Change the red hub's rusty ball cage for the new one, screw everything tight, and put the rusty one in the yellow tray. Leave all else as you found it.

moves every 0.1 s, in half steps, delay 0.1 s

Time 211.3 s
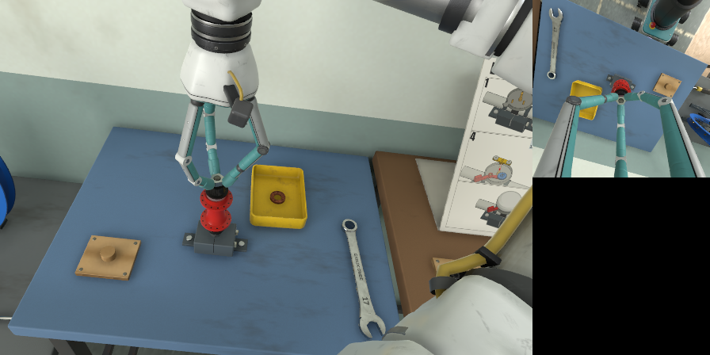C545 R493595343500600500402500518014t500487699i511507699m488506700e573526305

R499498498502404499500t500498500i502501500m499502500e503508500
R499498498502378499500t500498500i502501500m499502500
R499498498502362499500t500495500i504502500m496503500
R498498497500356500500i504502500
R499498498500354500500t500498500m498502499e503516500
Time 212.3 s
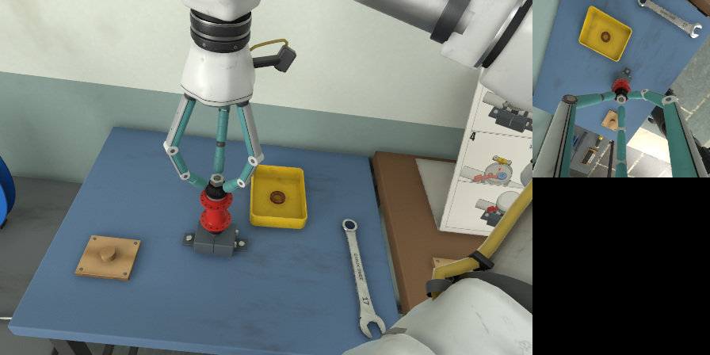C545 R493595343500600500504500400026t500481699i517510700m483510699e573531306

R498498497502352499500
R498498497502352499500
R499498498500352500500e503510498
R499498498500352500500
R499496498500352500500
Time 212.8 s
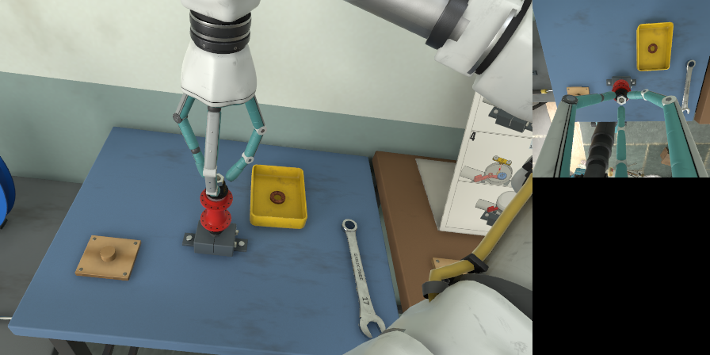C545 R493595344500600500589500454026t500481699i517510700m483510699e573534307

R498498497500352500500
R499498498499352498500
R497498500500352500500e503514500
R498498497500354500500
R498498497500354500500
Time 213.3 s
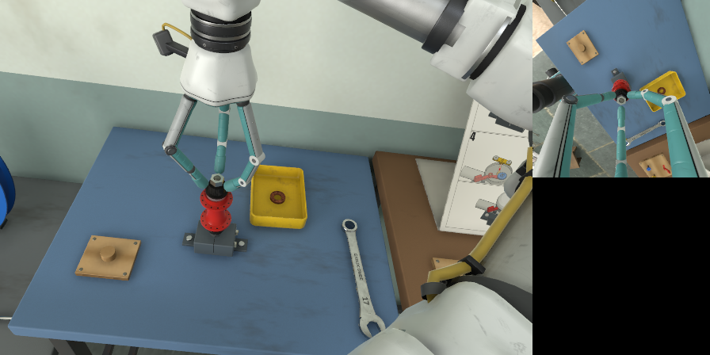C545 R493595343500600500584500554026t500481699i517510700m483510699e573536307

R498496497500352500500e502508499
R498498497502352499500
R497496500500352500500
R499498498500356500500
R497498500500376500500
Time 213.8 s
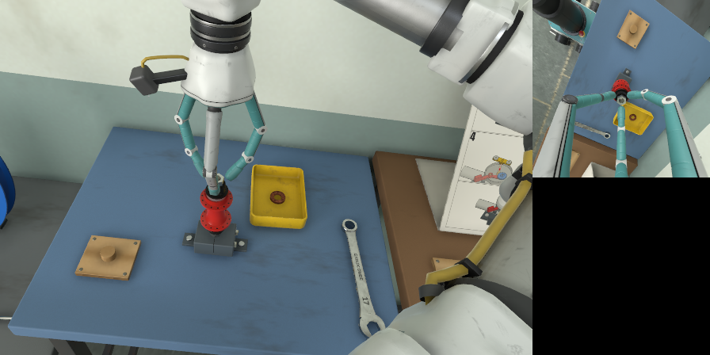C545 R493595343500600500496500600026t500481699i517510700m483510699e573538308

R498498497500402500500
R498498497502440499500
hold
R499498498500490500500
hold
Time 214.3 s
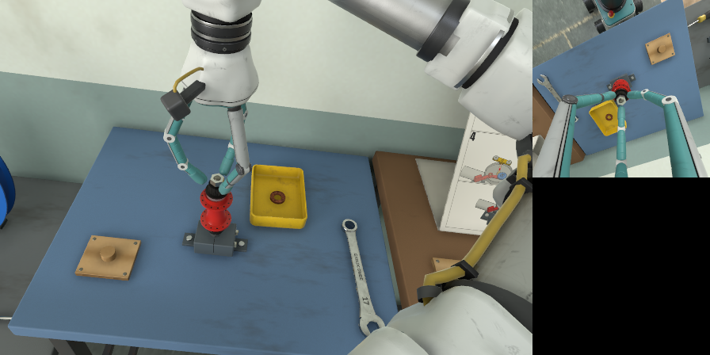C545 R493595343500600500444500583026t500481699i517510700m483510699e573540308

hold
hold
R496498498502506499500t500505500i496497500m504497500e502492496
R496498498502514499500
R496498498500536500500t500505500i496497500
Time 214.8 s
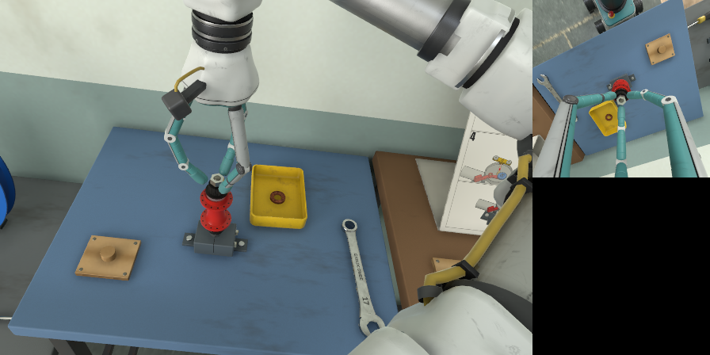C545 R493595343500600500445500584021t500484699i515509700m485509699e573540308

R499498498500562500500t500505500i495497500m504498500
R499498498500596500500t500505500m500500501
R499498498500622500500t500500499i495497500
R496498498500638500500t500504498i494498497m504497498e504488495
R497498500500646500500t500508497i488495495m510494496
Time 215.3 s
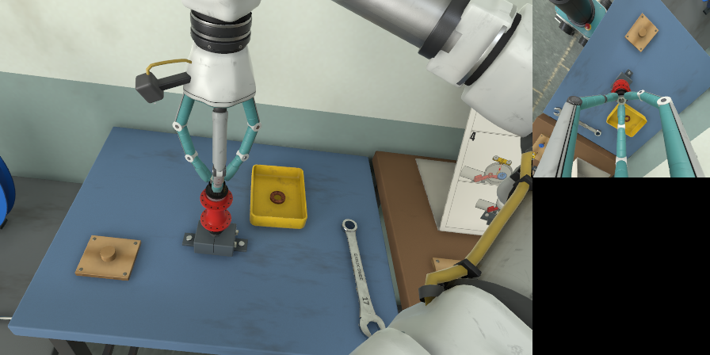C545 R493595343500600500499500600016t500486700i512505701m487508700e573539308

R499498498500648500500i489497495
R499498498500648500500t500510497i488496496m511493496
R499498498500648500500t500510497i487495495m512492495
R499496498500648500500i485494495m513492495e507492492
R499496498500648500500t500511496i485494494
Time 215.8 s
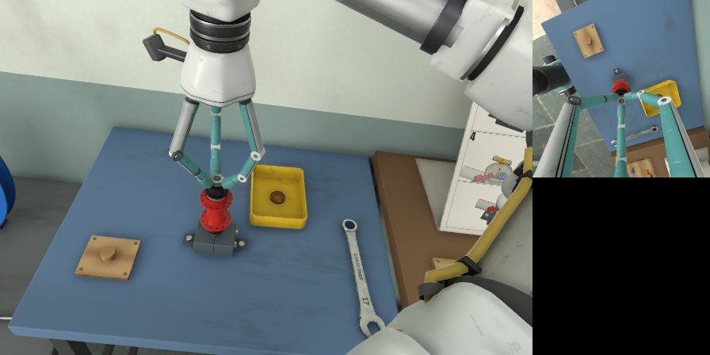C545 R493595344500600500586500551013t500488699i511505699m488507699e573537308

R498496497502648499500m513491494
R498498497502648499500e502484493
R499498496502648499500
R499496496500648500500
R499498496500648500500
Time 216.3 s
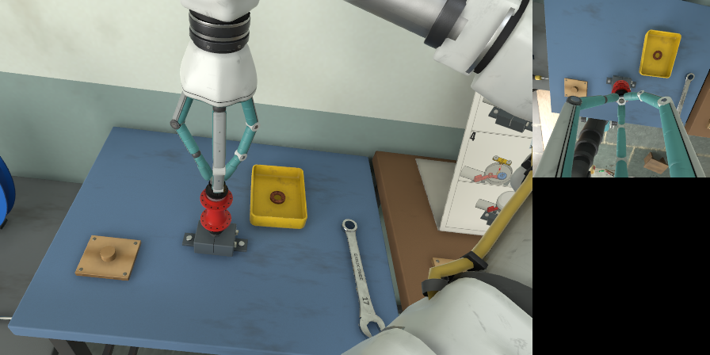C545 R493595344500600500587500451013t500488699i511505699m489507699e573534307

R498496497500648500500e505490494
R498496497500648500500
R496496495500648500500
R496496495500648500500e502486493
R496496495500648500500
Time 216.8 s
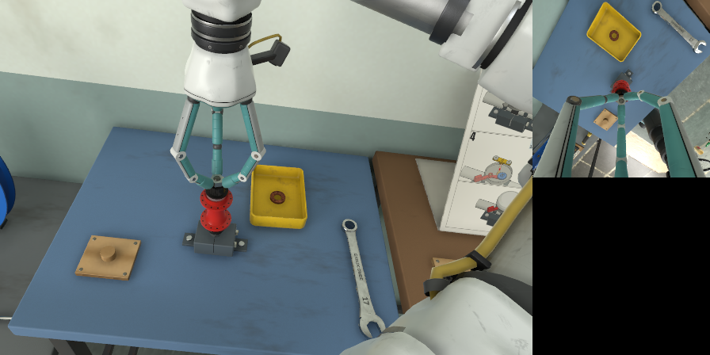C545 R494595344500600500501500400013t500488699i511505699m489507699e573531306

R495496496500648500500i484495494m512492495
R495498496500648500500
R496496498500648500500
R496496498502648499500
R496496498502644499500e504482492
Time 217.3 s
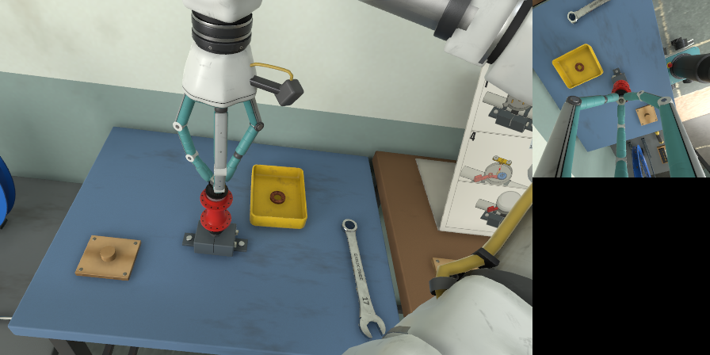C545 R494596343500600500414500450013t500488699i511505699m488507699e573529306

R496496498500624500500
R496496498501598502500
R496498498501562502500
hold
hold
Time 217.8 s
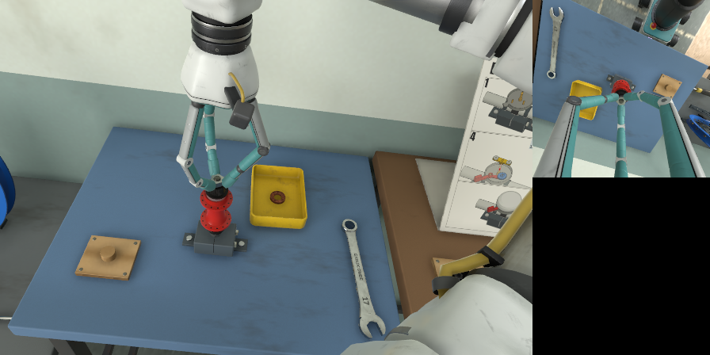C545 R494596343500600500402500521013t500488699i510506699m488507699e573526305

R496496501
hold
hold
R497496500500494500500t500505498i492497497m507497498
R497496500500484500500t500501500i499500500m500501500
R497496500500462500500t500499500i501501500m499501500
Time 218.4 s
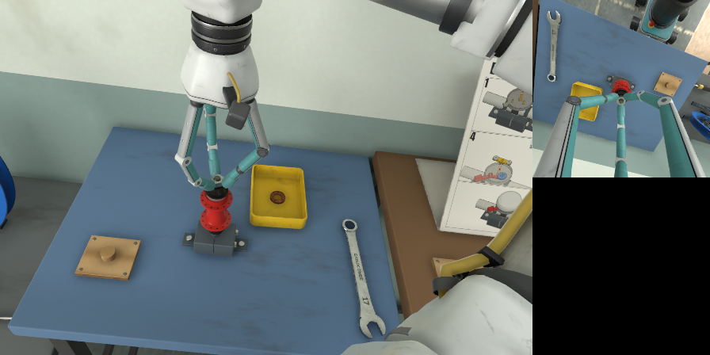C545 R494596343500600500403500523013t500488699i511506699m488506699e573526305

R497496500502436499500t500499500i501501500m499501500
R497498500502406499500t500498500i502501500m498501500
R496498498502382499500t500498500i502501500m497501500e506512498
R498500497500366500500t500497500i503501500m497501500
R498498497500360500500t500497500
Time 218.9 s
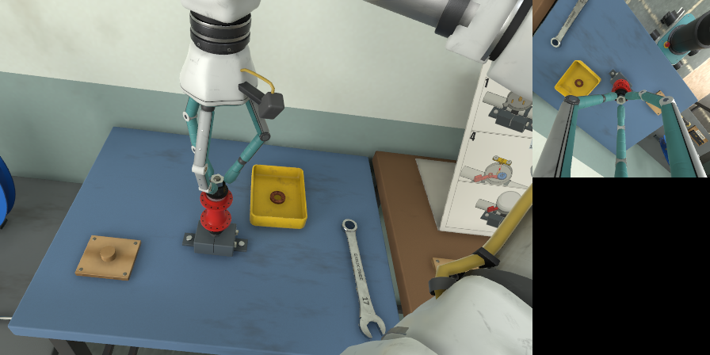C545 R493595344500600500403500476019t500484699i513507700m485508699e573528305

R499498498499358498500
R499498498499358498500i501501500m500501500e504510499
R499498498500358500500i501501500m500501500
R498496497500358500500
R498496497500358500500i501501500
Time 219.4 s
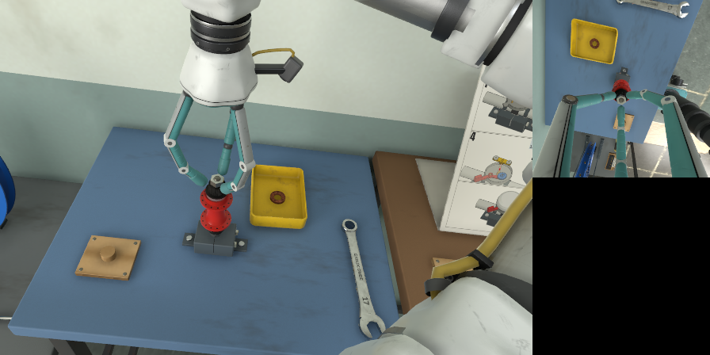C545 R493596344500600500468500405025t500481699i516509700m484509699e573530306

R498498497502358499500
R497498500502358499500e504514499
R499498498500358500500
R499498498500358500500
R498498497500358500500e506516498
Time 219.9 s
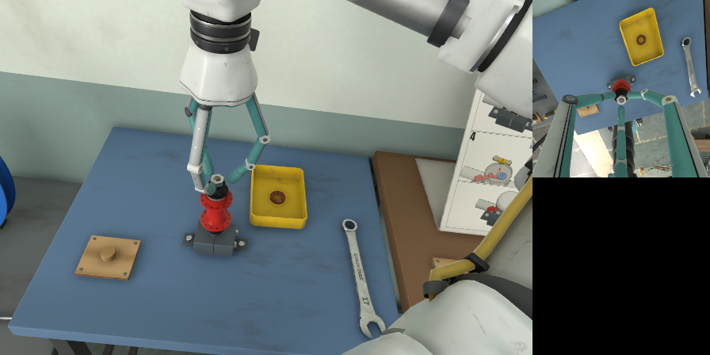C545 R493595344500600500570500429026t500481699i517510700m484509699e573533307

R498498497500358500500
R498496497500358500500
R498498497500358500500e502510499
R497498500500358500500
R497498500500358500500
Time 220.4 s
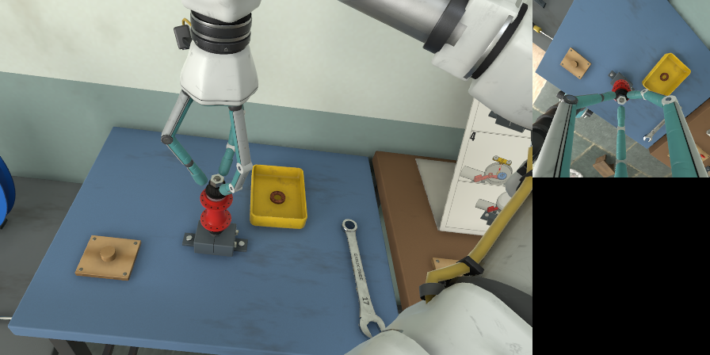C545 R493595343500600500599500512026t500481699i517510700m484509699e573536307

R499498498500362500500
R499498498500380500500e503510498
R499498498502404499500
R498498497502440499500
hold
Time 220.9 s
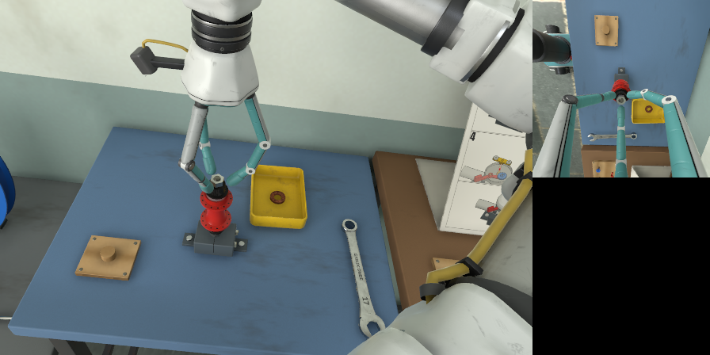C545 R494595344500600500552500586026t500481699i517510700m484509699e573537308

hold
hold
hold
R498496497500506500500t500503500i497499500m502499500
R499496498500516500500t500505500i495497500m504498500
R499496498500538500500
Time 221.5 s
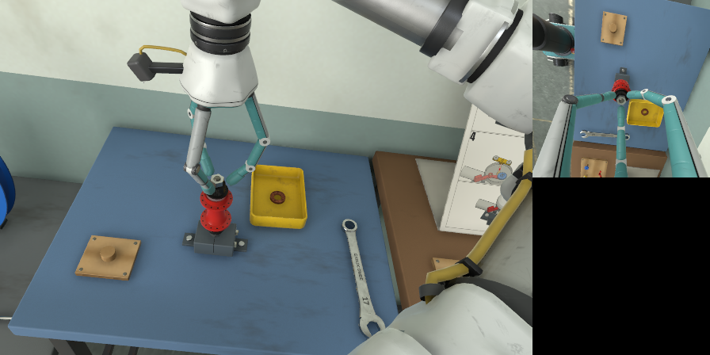C545 R493596343500600500541500591025t500482699i516509700m484509699e573537308

R497498500500562500500t500505500i495497500m504498500
R496498498500592500500t500505500i495497500m504497500
R496498498500616500500t500501500i499500500m504497500e504490495
R499498498500632500500t500503499i495498498m504497498
R499498498500638500500t500507497i489495495m510493495
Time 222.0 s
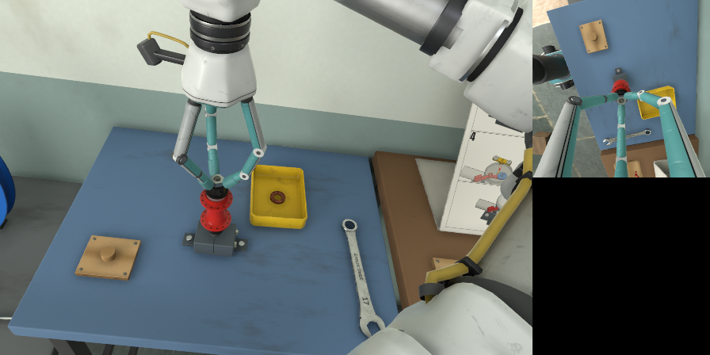C545 R493595343500600500578500563015t500487700i512506700m488508700e573537308

R499498498500638500500t500510496i486493494m512492494
R498498497500638500500m511492495e505492494
R498498497500640500500
R498498497502640499500i486494495
R498498497500640500500m511491495e504486492
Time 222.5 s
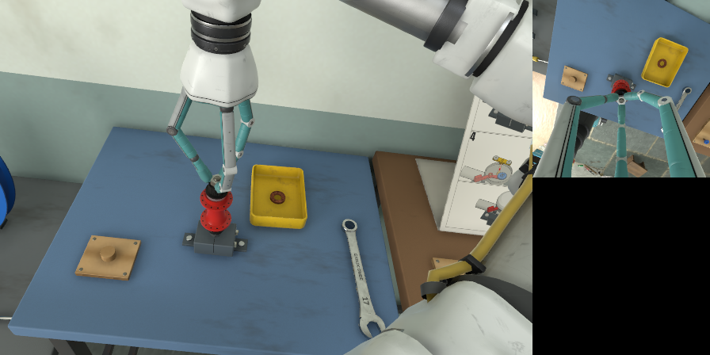C545 R493596344500600500596500471013t500488699i512505699m489507699e573534307

R498498497500640500500t500510497i485495495
R498496497500640500500
R498498497500640500500m512491495
R498498497500640500500i484494494
R498498497502638499500e501486494
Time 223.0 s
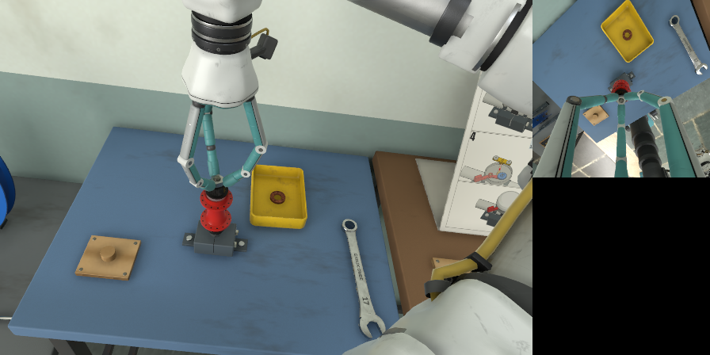C545 R494596344500600500537500407013t500488699i511506699m489507699e573532306

R496498498500638500500
R496498498500634500500
R496498498500610500500
R496496498500580500500
R496496498500556500500
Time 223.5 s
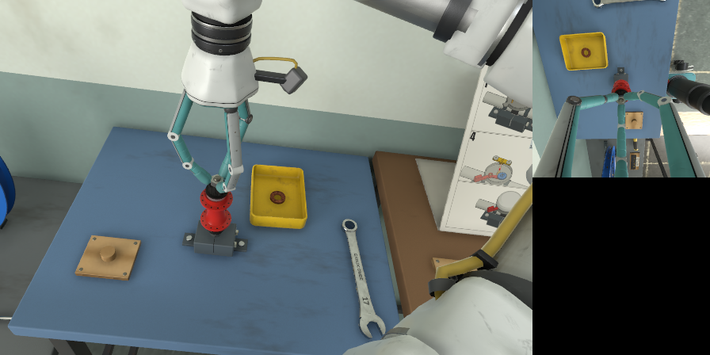C545 R494596343500600500438500421013t500488699i511505699m489507699e573529306

R496498498500546500500
R496498498500542500500
R496498498500542500500
R496496498500542500500e505494494
R498496497500542500500
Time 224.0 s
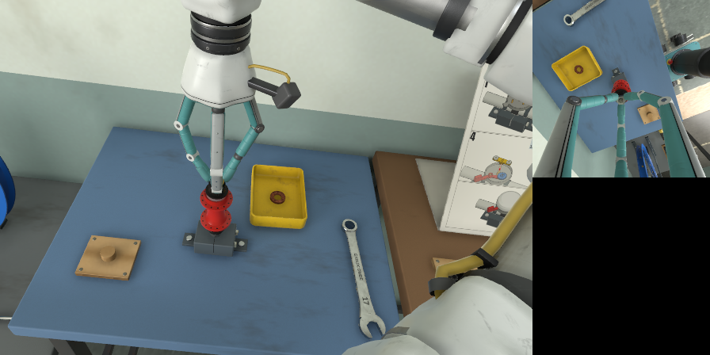C545 R494596343500600500414500448013t500487699i511505699m489506699e573529306

R498498497500542500500
R496496498500540500500t500511496i484496495m511490495
R498498497500532500500
R498498497500524500500i483498494m510488495
R498498497500518500500
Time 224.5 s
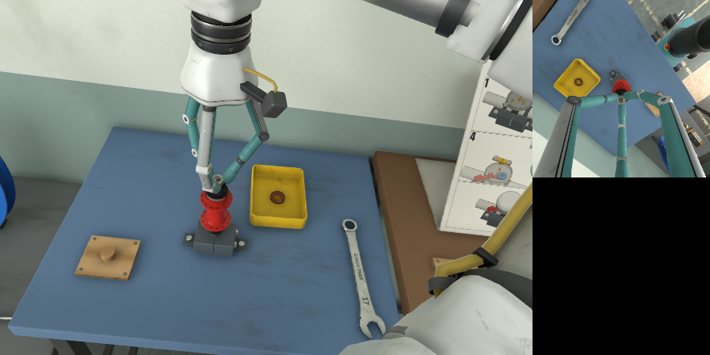C545 R494596344500600500403500475013t500487699i512504700m490508699e573528305

R498498497500498500500
Ri482499494m509486495
hold
hold
hold
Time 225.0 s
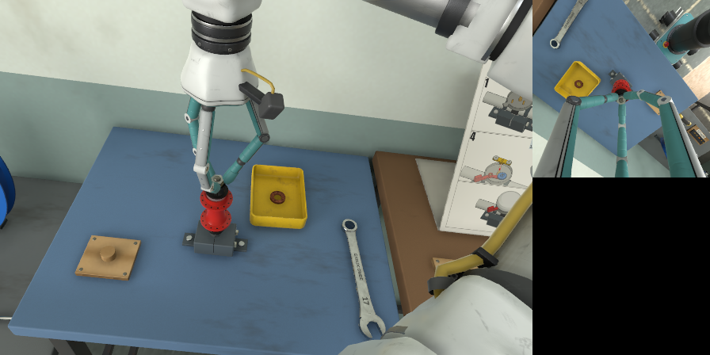C545 R494596344500600500403500477013t500487699i512504699m490508699e573528305

Rt500509497i486498496m508489496
Rt500504499i493500499m503495499
Rt500499500i501500500m499500500
Rt500499500i501501500m499501500
Rt500498500i502501500m498501500
Rt500498500i502502500m498501500
Rt500496500i504503500m496502500
Rt500491500i508506500m491504500
Rt500487500i511509500m487506500
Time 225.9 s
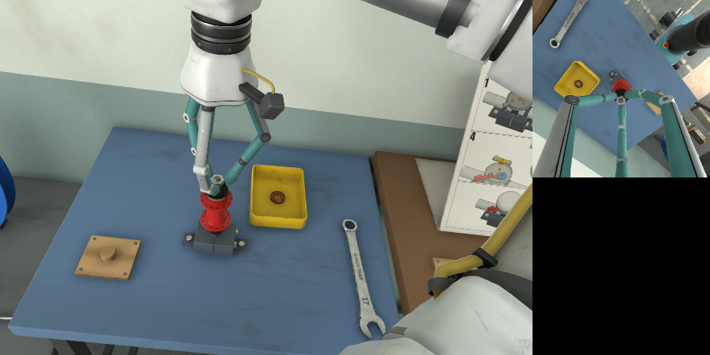C545 R493596343500600500403500477021t500483700i516506700m487510700e573528305

hold
Rm494502500
hold
R499496498
R499490498
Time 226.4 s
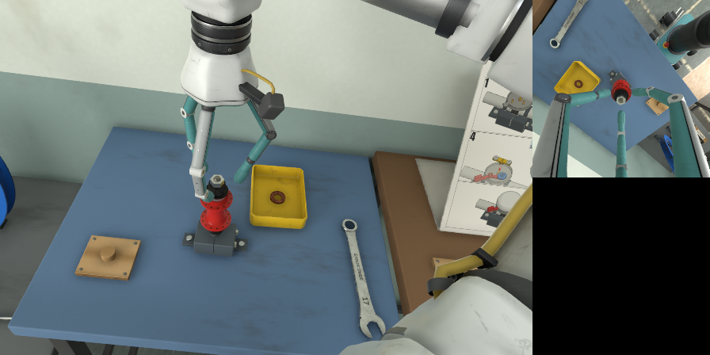C545 R494596343500600500403500477048t500470700i527515700m474515700e573528305

R499480498
R499470498
R502464496
R521466491500502500500
R545474486
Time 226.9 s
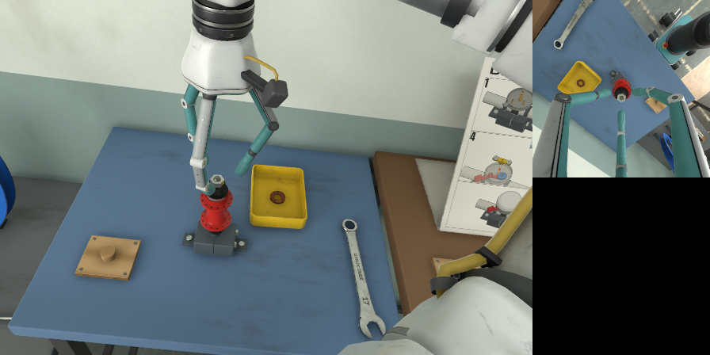C545 R494591343500600500403500477048t500470700i527515700m474515700e573527305

R577490479500506500500
R603506473502508499500
R618526470502510499500
R622542469500510500500e575546394
R618558470499512498500e565546392
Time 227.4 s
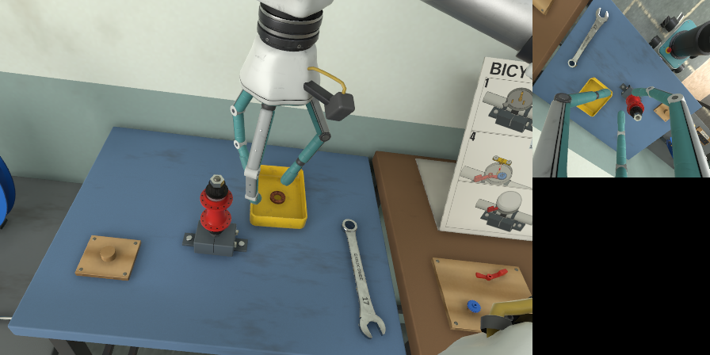C545 R509591340500600500402500481048t500470700i527515700m474515700e584530292

R614566470499512498500
R610572473500512497500
R609574471502510499500
R608578473502512499500
R603582473500512500500
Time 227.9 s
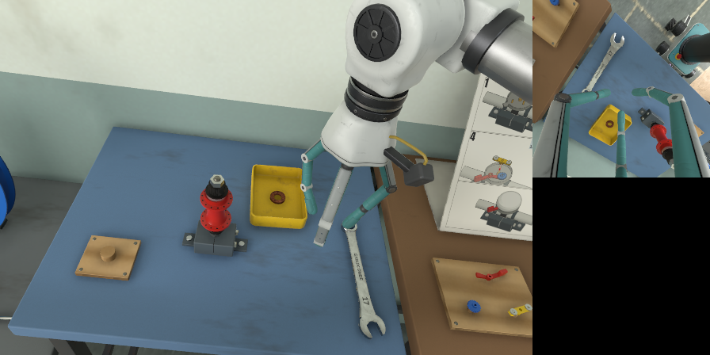C545 R536606334500600500401500490048t500470700i527515700m474515700e595540271

R583588479499510498500
R561592484
R533580490
R515560493502502499500
R503532498
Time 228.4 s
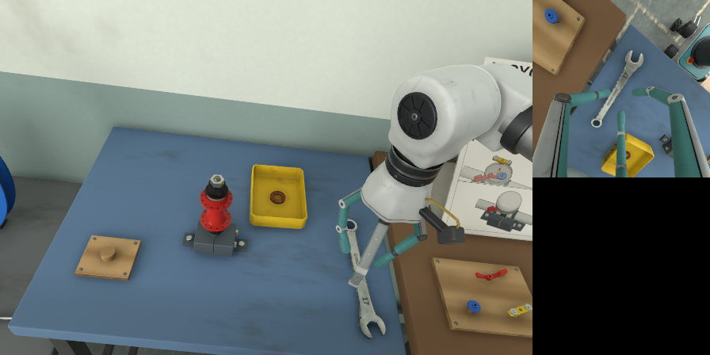C545 R551624330500600499400500495048t500470700i527515700m474515700e599547256

R500514497
hold
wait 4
R497498500
R496502501
R496508501
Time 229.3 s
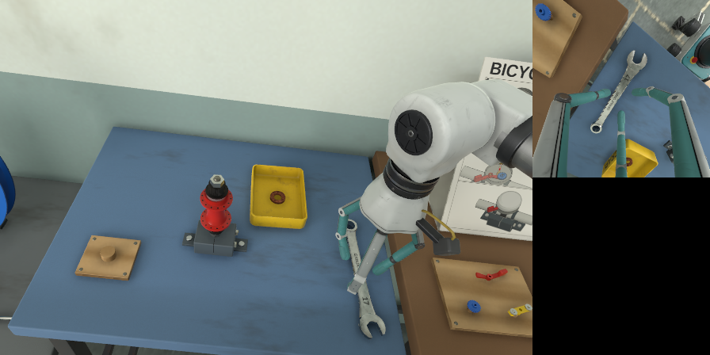C545 R551628330500600500400500495048t500470700i527515700m474515700e599548255

R494512499
R494512499
R494512499
R497512500
R499512498
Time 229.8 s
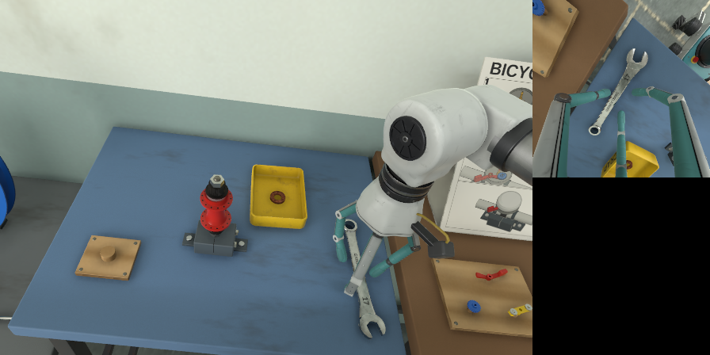C545 R551630330500600500400500495048t500470700i527515700m474515700e599548256

R499510498
R499508498
R497504500
R497502500
R497502500
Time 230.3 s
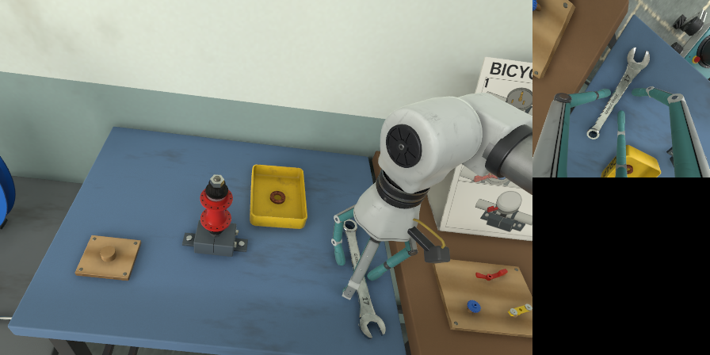C545 R551633330500600500400500495048t500470700i527515700m474515700e599549256

hold
R499498498
Ri499501500
hold
Ri499501500
Rm499500500
hold
Rt500501500i499500500m501500500
Rt500505500i496498500m504498500
hold
Rt500505500i496498500m504497500
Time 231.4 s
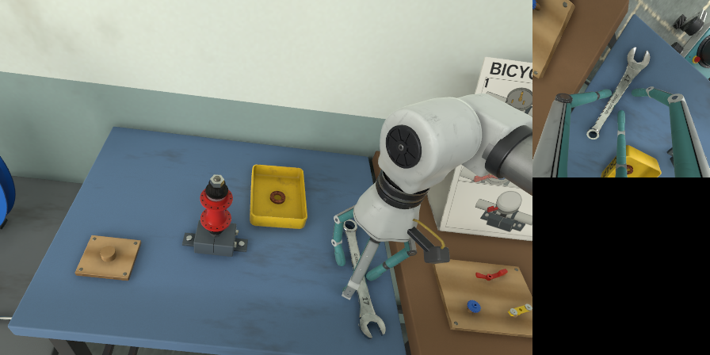C545 R551633331500600500400500495043t500473700i525514699m476514699e599549256

Rt500501500i496498500m504498500
Rt500499500i496498500m504498500
Ri496498500m504498500
Ri496498500m504498500
Ri496498500m504498500
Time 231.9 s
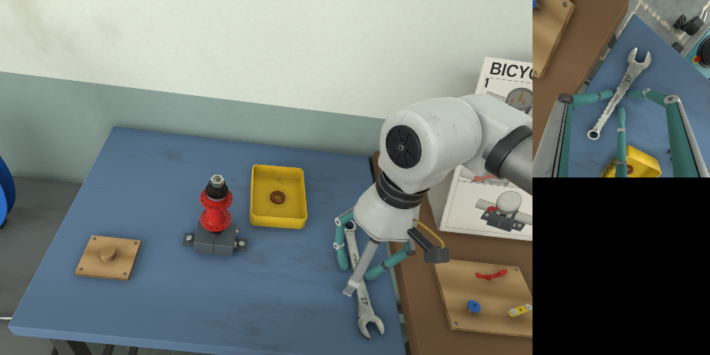C545 R551633331500600500400500495034t500474700i519512699m481511699e599549256

Ri496498500m504498500
Ri496497500m504497500
Ri496497500m504497500
Ri496498500m504497500
Ri496498500m504498500
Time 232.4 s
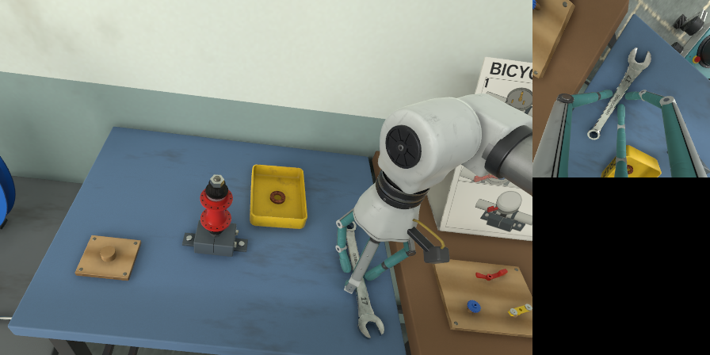C545 R551633331500600500400500495024t500474700i513507699m488507699e599549256

Ri496498500m504498500
Ri496498500m504498500
Ri496498500m504498500
Ri496498500m504498500
Ri496497500m504497500
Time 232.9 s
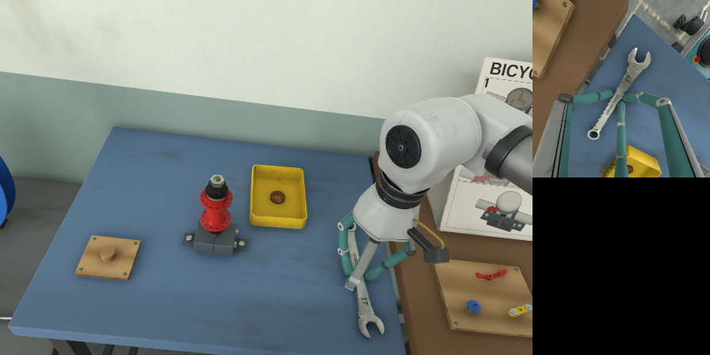C545 R551633331500600500400500495017t500474700i508505699m493504699e599549256

Ri496497500m504497500
Rt500503499i497498499m503498499
Rt500517495i482490491m519490491
Rt500529490i468482481m532482481
Rt500533488i462478476m539478475
Rt500525491i465481479m536480478
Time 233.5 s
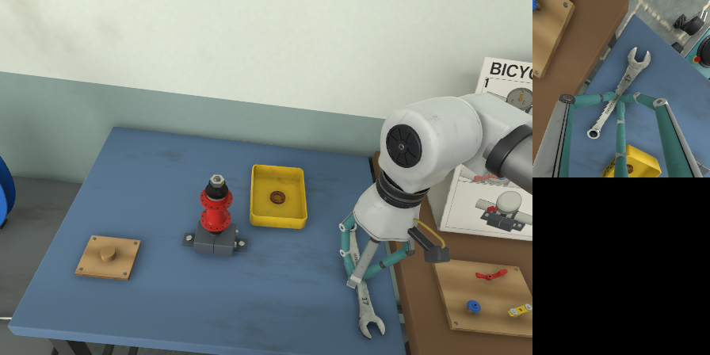C545 R551632331500600500400500495005t500481697i504502699m497501699e599549256

Rt500526490i464480477m536480477
Rt500527490i463479476m537479476
Rm538479476
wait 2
R496492498
R496484498
R496466498
R496446498
R488422497500498500500
R474404500500492500500
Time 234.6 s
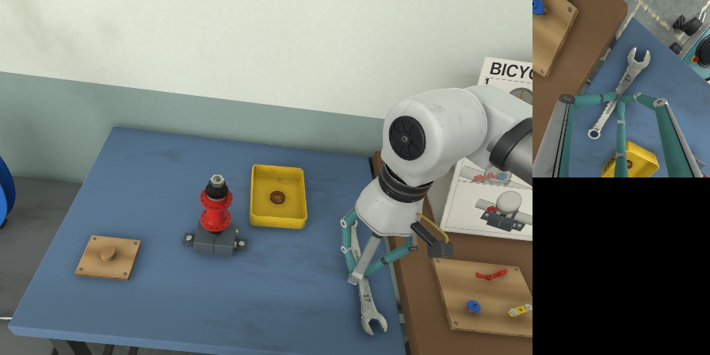C545 R551629331500600500400500495005t500482697i504502698m497501699e599548256

R450398501500476500500
R427398503500458500500
R412402504499442498500
R407404504499432498500
R406406502499428498500e477458576
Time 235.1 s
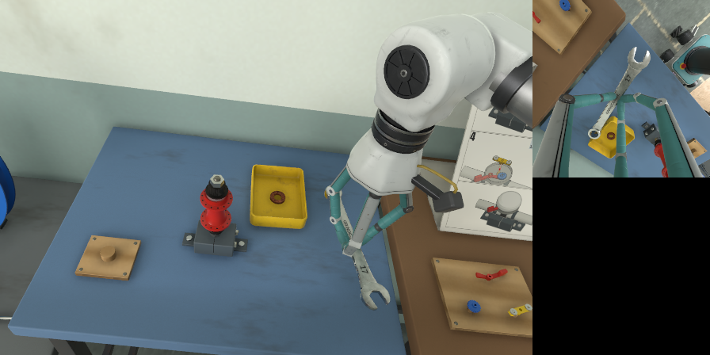C545 R541609331500600501403500476005t500482697i504502698m497501699e597544263

R403408502500426500500
R398414503500426500500
R391424503498426501500
R384442504498426501500
R378460506500426500500
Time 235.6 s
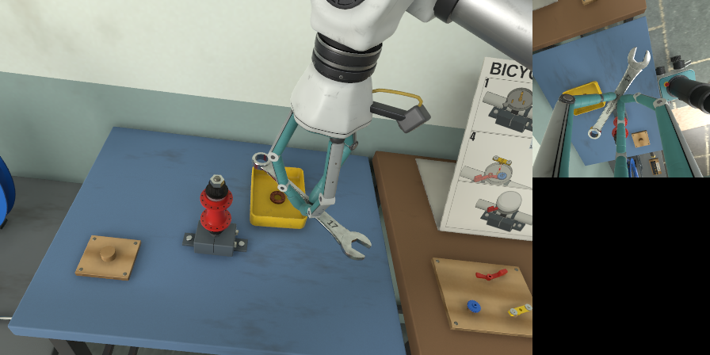C545 R521592332500600500428501431005t500482697i504502698m497501699e590535281

R372478505500426500500e434470598
R370488505500426500500e428472596
R367496504500426500500e419476595
R368498506500428500500e414482592
R370498505500432500500e410488587
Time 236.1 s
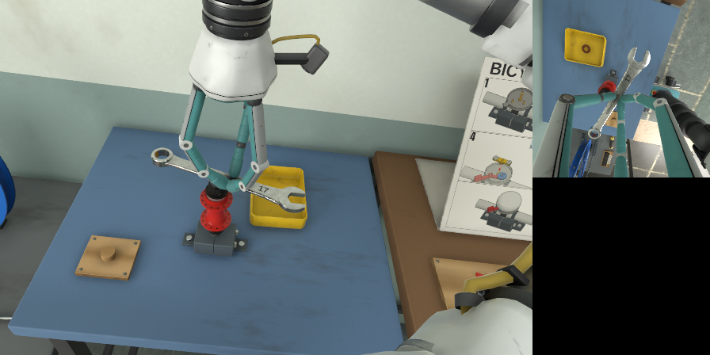C545 R495587334501600500473500404005t500482697i504502698m497501699e576528302

R377500504500440503500e413488574
R393508502500456503500e424498561
R417520501501472502500
R447524500
R473524498501494502500
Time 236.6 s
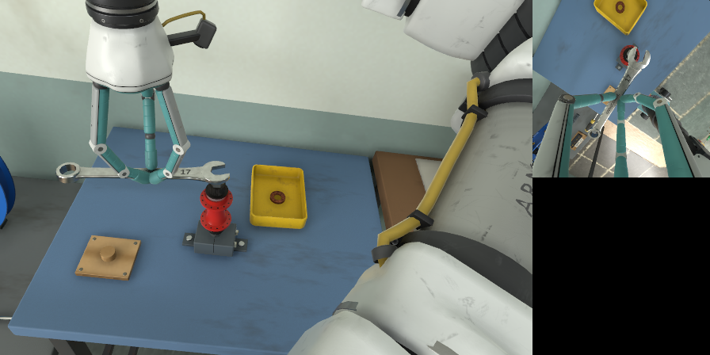C545 R471588335501600500512499401005t500482697i504502698m497501699e557526319

R490514497
R498508497
hold
hold
hold
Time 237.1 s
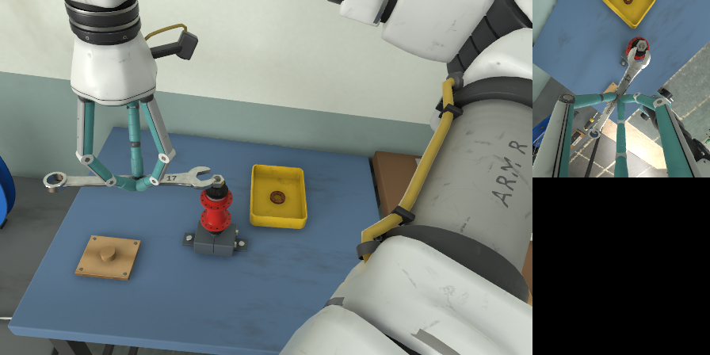C545 R468592335500600500515500401005t500482697i504502698m497501699e555527321

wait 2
R498498497
R497502492503498500500
R497506492504498499500
R497510492
R498510497
R497508500
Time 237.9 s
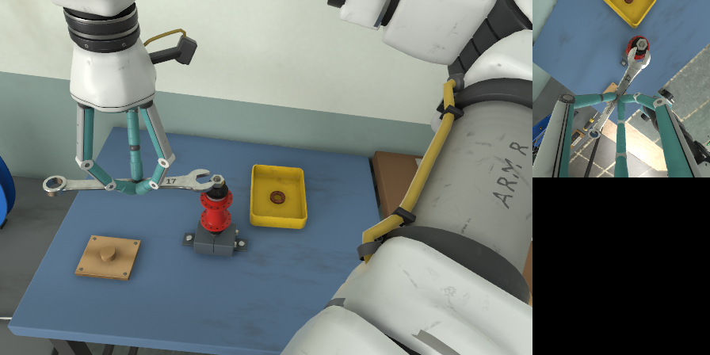C545 R468593335500600502515501401005t500482697i504502698m497501699e555527320

R498504504500504500500
R498500507500506500500
R497500510500510500500
R497498512500510500500
R495498514500512500500
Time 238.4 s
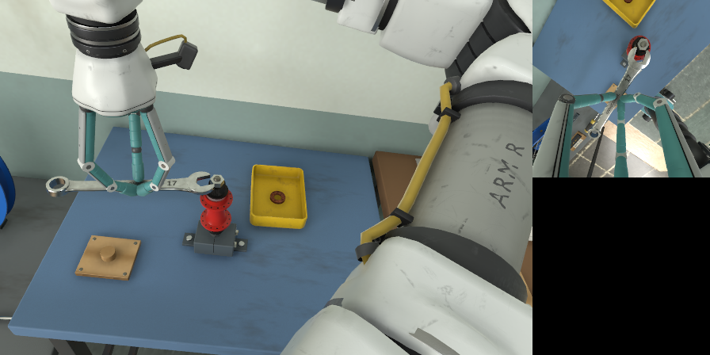C545 R468595336500600502513502401005t500482697i504502698m497501699e555528321

R495496514500514500500
R497498512500516500500
R497498512502516499500
R497498512502516499500
R497496512502516499500
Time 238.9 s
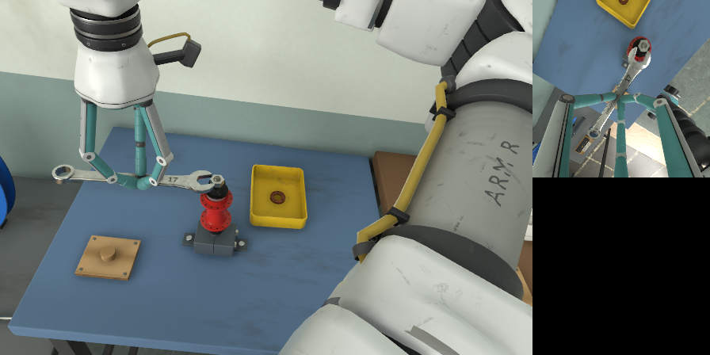C545 R468595339500600501502501400005t500482697i503502698m497501699e554528321

R497496512501516502500
R497496512501516502500
R497498512500516500500
R498498514500516500500
R500498513500516500500
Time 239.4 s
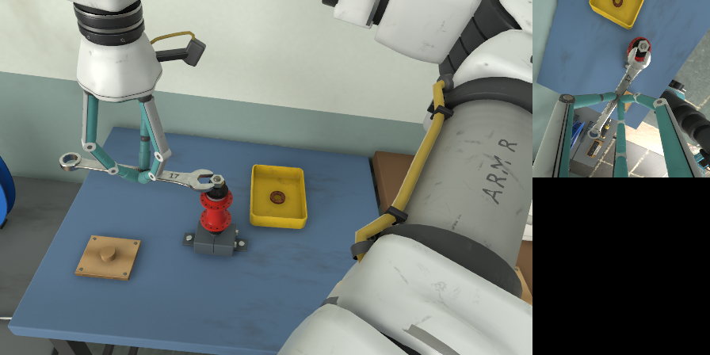C545 R468595342500600502491502400005t500482697i503502698m497501699e554528322

R501496512500514500500
R506496511502512499500
R509496508502510499500
R511498504
R512498499
